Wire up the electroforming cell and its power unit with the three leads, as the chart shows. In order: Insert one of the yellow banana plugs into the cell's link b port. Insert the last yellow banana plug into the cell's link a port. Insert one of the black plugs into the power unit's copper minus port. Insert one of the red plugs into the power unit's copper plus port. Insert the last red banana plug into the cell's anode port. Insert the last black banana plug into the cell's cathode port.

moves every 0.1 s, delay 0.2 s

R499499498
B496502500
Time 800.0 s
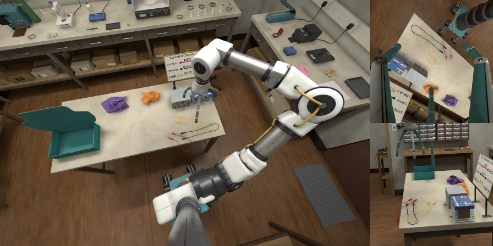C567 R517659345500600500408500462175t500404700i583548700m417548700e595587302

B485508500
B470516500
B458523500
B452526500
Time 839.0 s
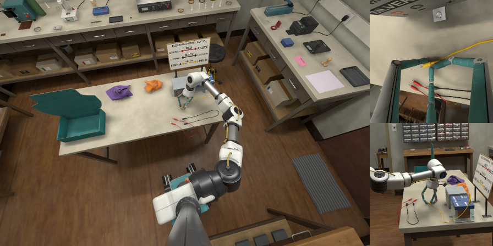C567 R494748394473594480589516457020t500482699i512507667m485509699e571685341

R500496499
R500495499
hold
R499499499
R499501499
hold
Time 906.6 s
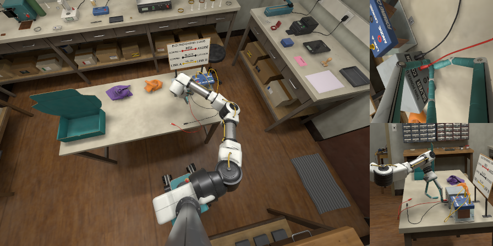C567 R502739415523588541437546437009t500491701i512507667m492506701e565679344

Rt500513495m512488494
Rt500513495m514485492
Rt500513494m514484491
hold
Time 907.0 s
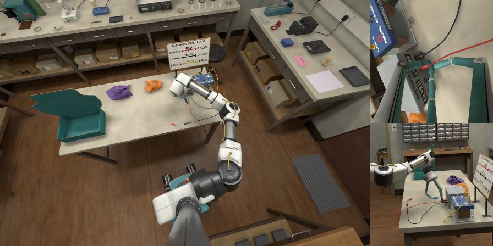C567 R502739415523588541437546437007t500493700i512507667m493506701e565679344

hold
R499498501
R498498504
R497497507
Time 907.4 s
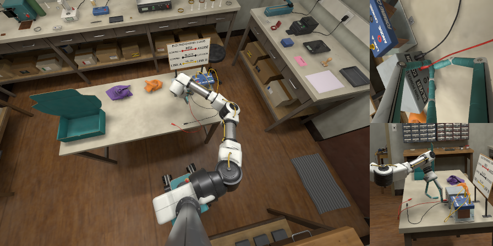C567 R502739415524588541437546437007t500493699i512507667m493506700e565679344

R496496509t500500501m501495499
R495496510t500498502m502491499
R495495511t500496504m503485498
R495496511t500493504m504479496
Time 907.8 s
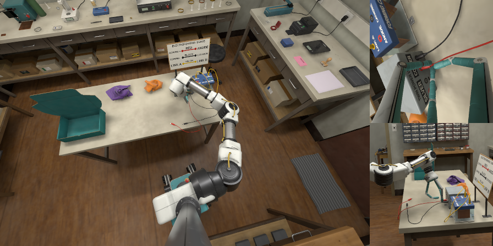C566 R502739417524588540437546437007t500496699i512507667m493510701e563679346

Rt500491504m506476494
Rt500490502m509475491
hold
Rt500506496m501498499
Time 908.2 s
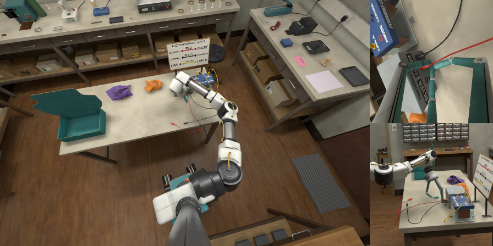C566 R502738418524589540437545437008t500490702i512507667m494504700e562678347

Rt500515494m495499501
Rt500521492m487498503
R498496503t500524490m483490503
R497496504t500523491m483489504
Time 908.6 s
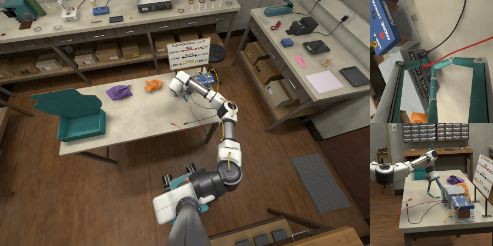C567 R502738419524588540437546437009t500490700i512507667m499510698e562678346

Rm484488505
Rt500498502m509491497
Rt500492504m518490493
Rt500489505
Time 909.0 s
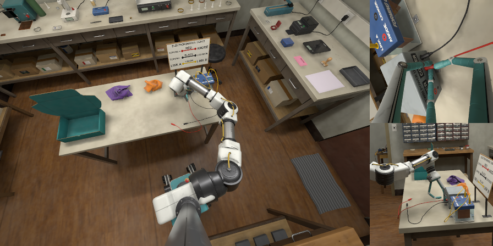C567 R502738420524588540437546437011t500497698i512507667m483508704e561678345

hold
R499496498t500502499
Rt500487499m499499498
Rt500491498m495501499
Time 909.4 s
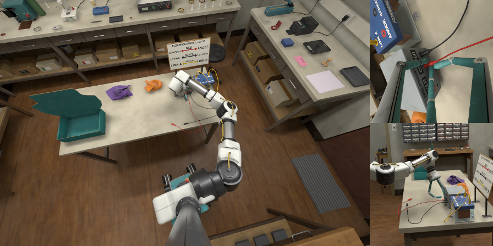C567 R501738420524588541438546437012t500486703i512507667m492505701e561678345

Rt500488498m491502499
Rt500496500m490503501
Rt500500501m496502501
Rt500506500m501501500
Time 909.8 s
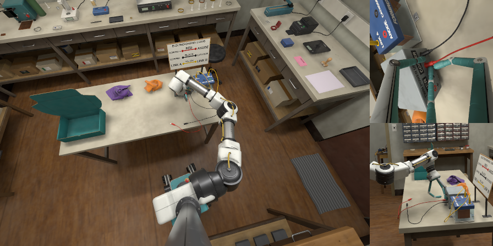C567 R501738420523588541437546437027t500473701i512507667m483507700e562678346

Rt500507498m503500499
Rt500506498
hold
Rt500502500
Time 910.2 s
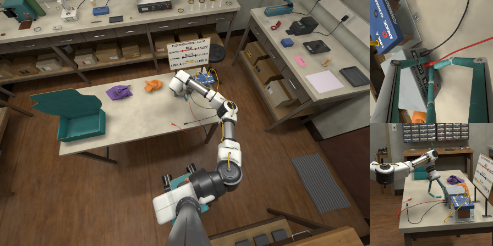C567 R501738420523588541437546437022t500479700i512507667m484508700e562678346

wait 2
R497492493
R495486485
R490478472
R486474460499499500500e506489502
R482474448497494502500e510484502
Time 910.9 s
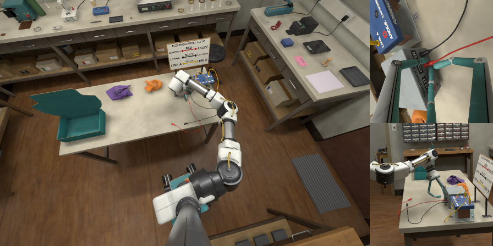C567 R500736418523588541437546437020t500482700i512507667m484508700e562677345

R480477440494488503500
R480481436491482505500
R480485435489478505500
R481488437489475507500
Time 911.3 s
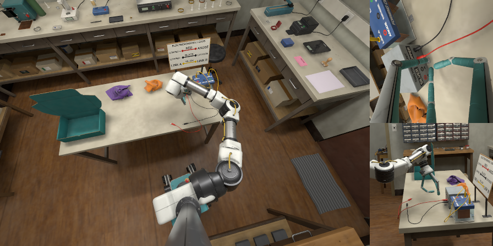C567 R495728403519590540441543431020t500482700i512507667m484508700e566673346

R481491439489474507500
R482494440490473508500
R483496441491472509500
R483499443492470510500
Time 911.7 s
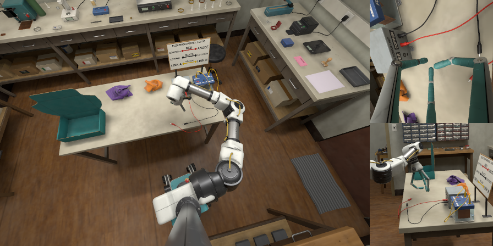C567 R488725383503594533459531414020t500482700i512507667m484508700e572674344

R484501445493470511500
R485503451495471511500
R488505458496473511500
R490506468497478510500
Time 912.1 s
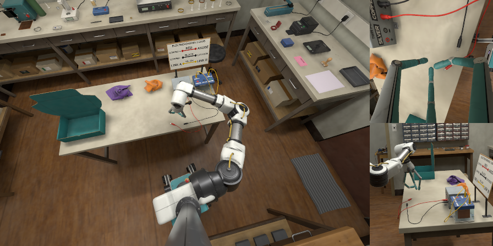C567 R482726366484596523485521403020t500482700i512507667m484508700e580677341

R494507477498483508500
R496505486499489505500
hold
hold
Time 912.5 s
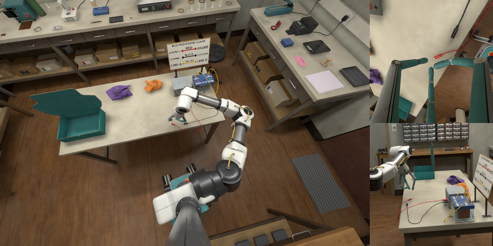C567 R478728356471594515506518402020t500482700i512507667m484508700e585680337

hold
hold
R501510498
R501521496500501500500
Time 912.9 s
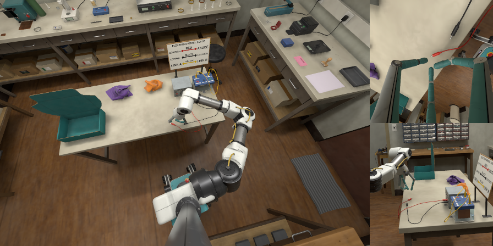C567 R477728355469594514509517402020t500482700i512507667m484508700e586680337

R502534495
R502540495500502500500
R501539496
R501534497
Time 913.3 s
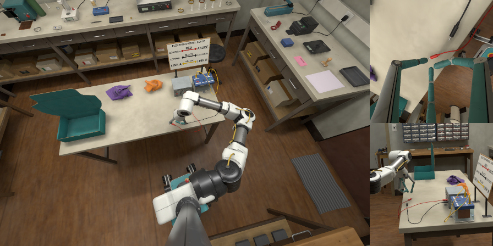C567 R478736354469594514508517402020t500482700i512507667m484508700e587683335

R500525498
R500517499
R499510499
hold
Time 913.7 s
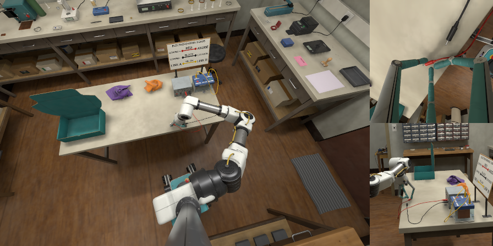C567 R478746353469594514507517402020t500482700i512507667m484508700e588687333

hold
hold
hold
Rt500509500m508496500
hold
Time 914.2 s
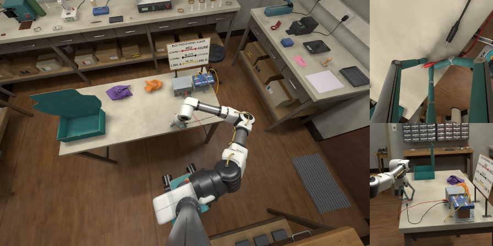C567 R478747354469594514507517402020t500482700i512507667m484508700e588688333

hold
Rt500506499m509496499
Rt500508498m512494497
Rt500510497m514493496
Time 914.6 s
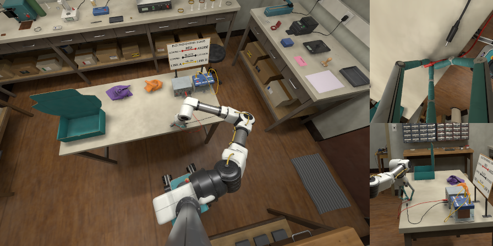C567 R478747354469594514507517402012t500489700i512507667m489507701e588687333

Rt500511496m516491494
Rt500512495m517489493
Rm516488493
Rm515486493
